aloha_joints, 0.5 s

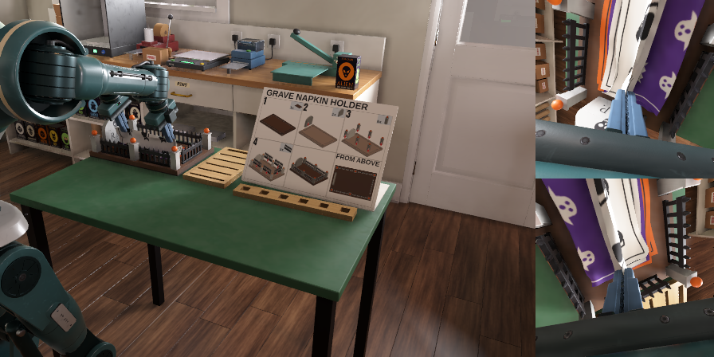R joints 75 0 -94 41 66 -62 -41, 653 -28 89, 36 -1 -93, 93 0 36, 2. L joints 74 22 -90 58 65 -61 -46, 654 163 91, 37 1 -93, -93 -1 -37, 2. Torso joints 461. Base. Camera -549 -937 634, 82 38 -42, 43 -90 2
[1.295, 0.376, -1.579, 1.017, 1.136, -1.060, -0.801, 0.02, 1.311, -0.001, -1.634, 0.719, 1.154, -1.077, -0.722, 0.02, 0.461, 0.000, 0.000, 0.000]

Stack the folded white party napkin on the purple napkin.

[1.265, 0.347, -1.562, 0.955, 1.231, -1.149, -0.881, 0.01, 1.275, -0.046, -1.590, 0.617, 1.243, -1.160, -0.834, 0.00, 0.461, 0.000, 0.000, 0.000]
